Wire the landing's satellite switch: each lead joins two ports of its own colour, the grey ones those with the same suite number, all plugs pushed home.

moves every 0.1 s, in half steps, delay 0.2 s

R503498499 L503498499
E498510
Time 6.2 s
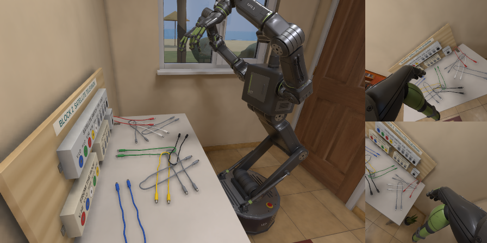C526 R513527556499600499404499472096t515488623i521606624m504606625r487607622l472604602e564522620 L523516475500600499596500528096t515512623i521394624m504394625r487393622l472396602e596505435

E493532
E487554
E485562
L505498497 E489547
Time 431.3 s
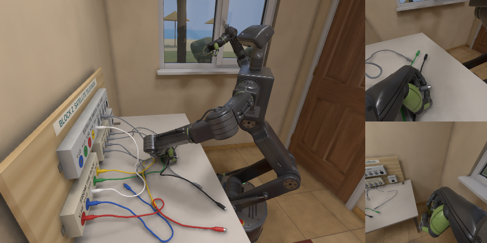C526 R546539580476582448409500542009t517529606i517564608m506543574r490540566l478539560e623552631 L495642433548587506512501401003t518466607i518438608m507457572r490460566l479461559e532566382

Lt502484491i504517490m500500497l500500497
Lt502484491i504517490m500500497r500500497
L506496499m500500497r500500497l500500498
L518480501t501483491m500500497l500500498
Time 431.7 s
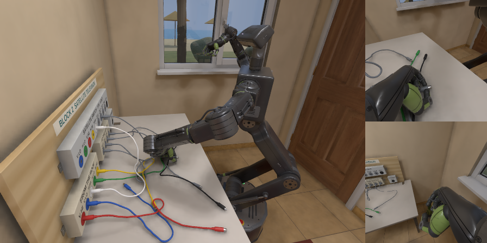C526 R546539580476582448409500542009t517529606i517564608m506543574r490540566l478539560e623552631 L494642433549587506512501401000t518465606i518443607m507457569r491460563l479461556e532566382

L534474504t501484491m500500497r500500497l500499498
L552484507t501489494i503512493m500500497r500500497l501499498
L552502507t500493496i502509496m500500497l500499498
L540518505m500499498r500499497l500499498
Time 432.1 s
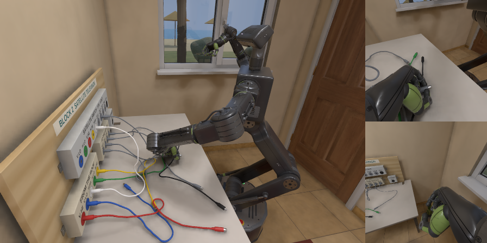C526 R546539580476582448409500542009t517529606i517564608m506543574r490540566l478539560e623552631 L501639433549587506512500401000t518465606i518443608m507457565r491460559l479460554e539566378

L522520504t500494496i501507496m500499500r499499499l500500499
L508510501t500498498i500501497m500500504r500500502l500500502
Lt500503500i499495499m499499507r500501506l500501504
Lt500505502i499493500m499499508l501502505
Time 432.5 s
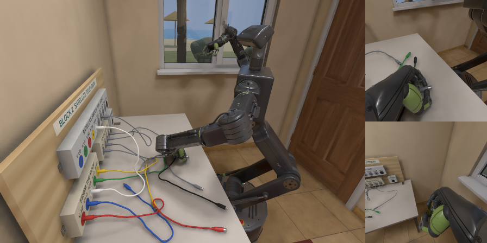C526 R546539580476582448409500542009t517529606i517564608m506543574r490540566l478539560e623552631 L507642434549587506512500401001t518465606i518442607m507456566r490460559l479460553e542566377

Lt500506502i499492501m500500503r500500505
Lt500504501i500496501m500500503r499500504l500501503
Lt500501499i500499500m500500503r499500504l500500503
Lm500500504r499499504l500500503
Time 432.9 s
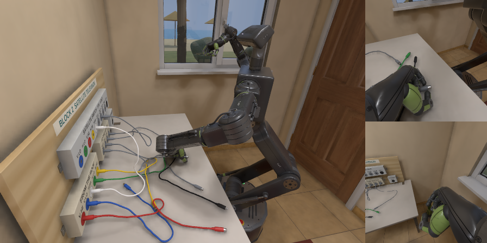C526 R546539580476582448409500542009t517529606i517564608m506543574r490540566l478539560e623552631 L507642434549587507512500401011t518471607i518435608m506456571r491461564l479462558e542566377

L500494502m500500504r500498504l500499503
L500480500m500500504r500498503
L495468495m500501504r500499501l500499500
L488462486m500501500r500500498l500500499
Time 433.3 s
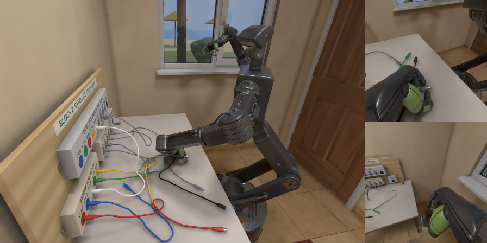C526 R546539580476582448409500542009t517529606i517564608m506543574r490540566l478539560e623552631 L507640434549587506512500401010t518471606i518435608m506456575r490460568l479461561e543566377

L485466481m500500499r500500498
L483474481m500500498
L486482485r500500499
hold
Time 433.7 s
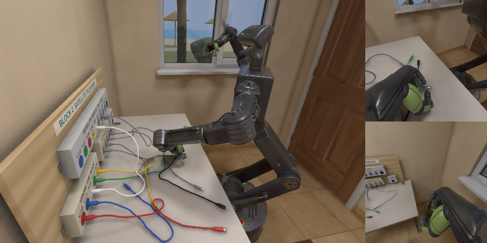C526 R546539580476582448409500542009t517529606i517564608m506543574r490540566l478539560e623552631 L504633430549587506512500401010t518471606i518435608m506456575r490459567l478461560e544565376

hold
hold
L496510509500506500500
L493520519500512500500
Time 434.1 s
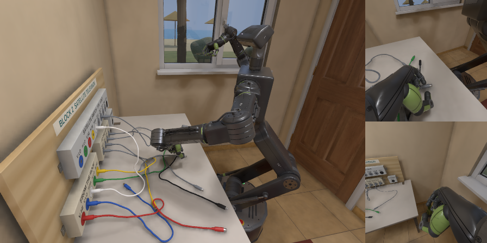C526 R546539580476582448409500542009t517529606i517564608m506543574r490540566l478539560e623552631 L503632430549587506512500401010t518471606i518435608m506457575r490460566l478461560e544565376

L490524523500512500500
L491524519500510500500
L494522511500508500500
L499522506
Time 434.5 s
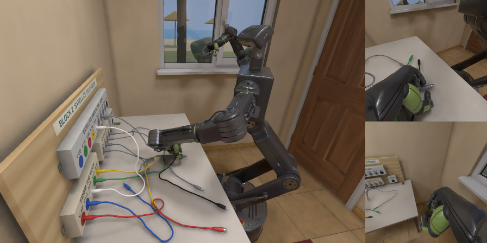C526 R546539580476582448409500542009t517529606i517564608m506543574r490540566l478539560e623552631 L501637433550587502504500400010t518471606i518435608m506457575r490460566l478461560e536566380

L502520502
L502518500
L500512500
hold
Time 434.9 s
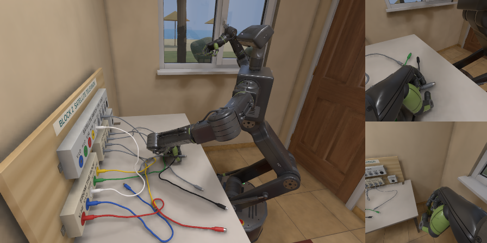C526 R546539580476582448409500542009t517529606i517564608m506543574r490540566l478539560e623552631 L501642434550587501502501400010t518471606i518435608m506457575r490460566l478461560e534566381

Ll501500499
hold
hold
L500504500m500499500
L500508500t499495500i500505500
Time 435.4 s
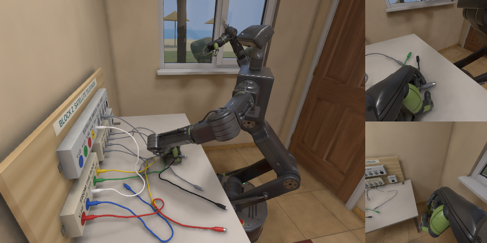C526 R546539580476582448409500542009t517529606i517564608m506543574r490540566l478539560e623552631 L501642434549587502502501400009t518471606i518436608m506457574r490460566l479461559e533566381

Lt499495500
Lm500500501
Li500505500
hold
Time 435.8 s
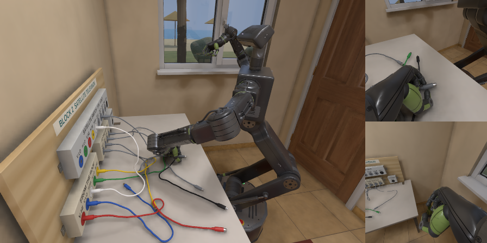C526 R546539580476582448409500542009t517529606i517564608m506543574r490540566l478539560e623552631 L501642435549587502502501400004t518467606i518439608m506456573r490460566l479461559e533566382

Lt499498500i500505500
Lt499502500i500501500
Lt500495498i501507497m500500499r500500499l500500499
Lt501487494i503513493m500500497r500500497l500500498
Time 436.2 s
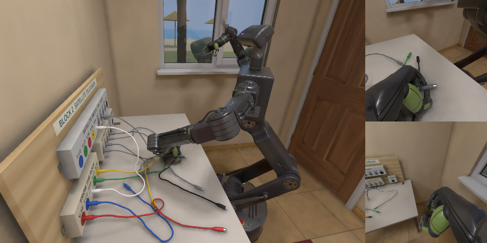C526 R546539580476582448409500542009t517529606i517564608m506543574r490540566l478539560e623552631 L501642435549587502502501400002t518466606i518441608m507457573r490460566l479461559e533566382

Lt502483491i504517490m500500497l500500497
Lt501483491m500500497r500500497
Lt501483491m500500497r500500497l501499498
Lm500500497r500500497l501499498
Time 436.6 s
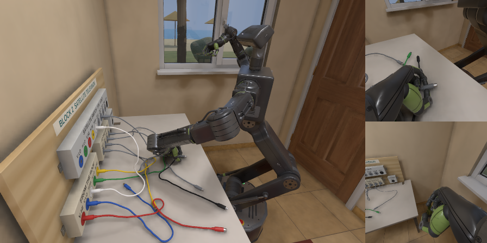C526 R546539580476582448409500542009t517529606i517564608m506543574r490540566l478539560e623552631 L501643434549587502502501400000t519465605i519443606m507456570r490460562l479461556e533567382

Li503516491m500500497l501499498
Lm500500497r500499497l500500498
L500500498
L500478500500496500500m500500497r500499497l500500498
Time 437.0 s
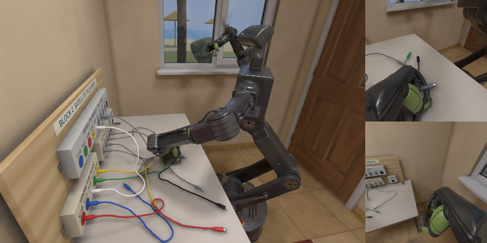C526 R546539580476582448409500542009t517529606i517564608m506543574r490540566l478539560e623552631 L501643434549587502502501400000t519464605i519443607m507456566r490459559l479460554e533567382

L495450505500488500500
L485432518500472498500t501487493i502513493m500499498l500499498
L473430528500456498500t501491496i501509496m500499498r499499498
L466432532500446500500t500492496i501508496
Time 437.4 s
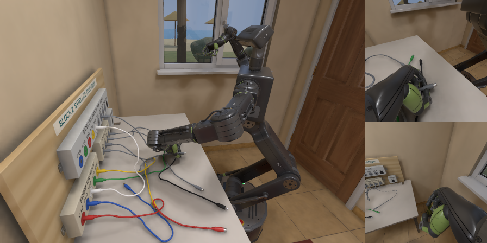C526 R546539580476582448409500542009t517529606i517564608m506543574r490540566l478539560e623552631 L499634436549587507513500401000t518464606i519443607m507456564r490459557l479460552e538565379

L463434534500444500500m500499499r499499499l500499499
L461436534500446500500r500498500
L459440535500446500500
L459442535500444498500
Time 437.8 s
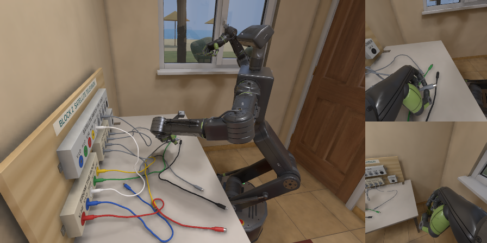C526 R546539580476582448409500542009t517529606i517564608m506543574r490540566l478539560e623552631 L490619444542587526552500414001t517465606i518443608m507455562r490458556l478458551e546565376

L459442537500444498500
L457442537500444500500i502509495
L455444537502444500500
L454444538502444500500t502491495
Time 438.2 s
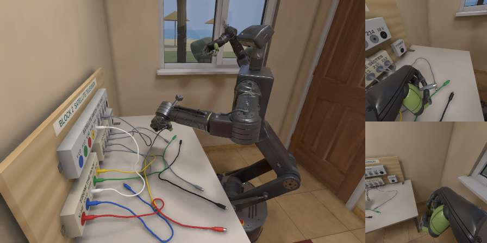C526 R546539580476582448409500542009t517529606i517564608m506543574r490540566l478539560e623552631 L479605454526587542585500448001t517465606i519443608m507455562r490456556l478458550e548564375

L456444539500444498500t502489494i502511494
L461446538500444498500t502487493i502513493
L465450534500444500500t502485492i502514491
Re500500498 L476454532500444500500t502484491i502515490e455480522
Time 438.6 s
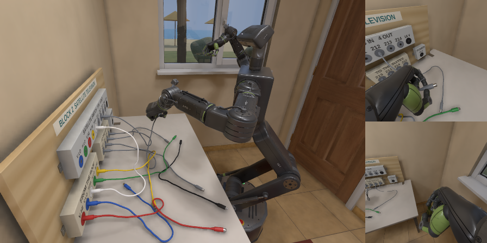C526 R546539580476582448409500542009t517529606i517564608m506543574r490540566l478539560e623552631 L470595461510586549598500481001t518465606i520443608m507455562r490456556l478458550e542563377

L491460529500446500500t502482489i503517489
L504470521500454500500
L516484515500464500500
L519490507500476500500
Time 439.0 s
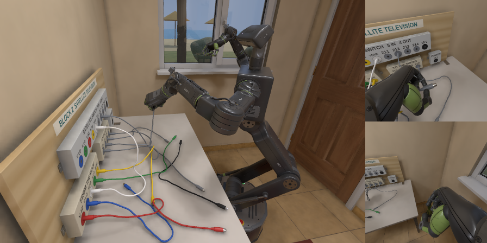C526 R546539580476582448409500542009t517529606i517564608m506543574r490540566l478539560e623552631 L467587468490586549598500520001t517465606i519444607m507455562r490456556l478458550e533559382

L520494504500484500500
L524498502500482500500
L530500501500478500500
L535500500500474498500
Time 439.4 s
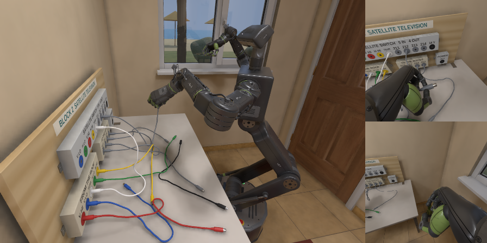C526 R546539580476582448409500542009t517529606i517564608m506543574r490540566l478539560e623552631 L471585469481586547593501536001t517465606i519443607m507455562r490456556l478458550e530557384

L535500498500474498500
L523498494500480500500
L510498490498486500500
L492500486498482498500t503484490i503515491
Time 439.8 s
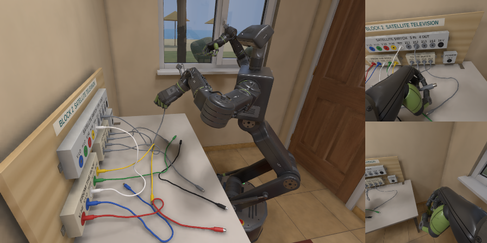C526 R546539580476582448409500542009t517529606i517564608m506543574r490540566l478539560e623552631 L477586468473586543585500552001t517465606i519443607m507455562r490456556l478458550e528556386

L474500485500474498500t503488494i502511495r500500499
L454500484500462500500t502492496i501507497e466480528
L438500481498452500500
L428498481498448500500t501491495i500509495
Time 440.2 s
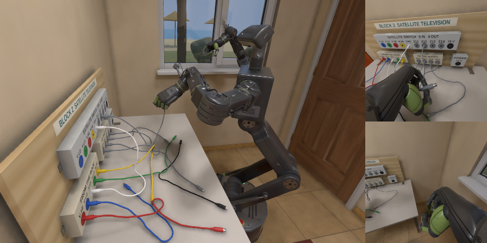C526 R546539580476582448409500542009t517529606i517564608m506543574r490540566l478539560e623552631 L472586464466586537573500568001t518465606i520443608m507455562r490457555l478458550e523554390

L426500481500446500500t502489494i502511494
L424500482500444500500t502487493i503512493
L422498482498444500500t502485492i503514492
L422498482498444500500t502483491i502515490e455486571
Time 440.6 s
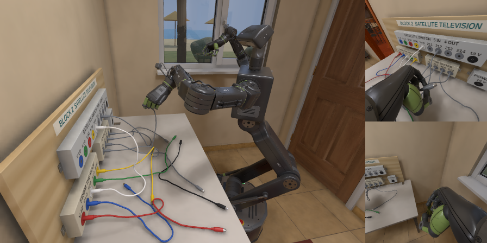C526 R546539580476582448409500542009t517529606i517564608m506543574r490540566l478539560e623552631 L454586460454587520539499592001t518465606i519443608m507455562r490457555l478458550e512550402

L422498482500446500500t502482489i502517488e461488570
L422500482500450502500t503482489
L422504482500454502500i503516489
L428506483500468502500
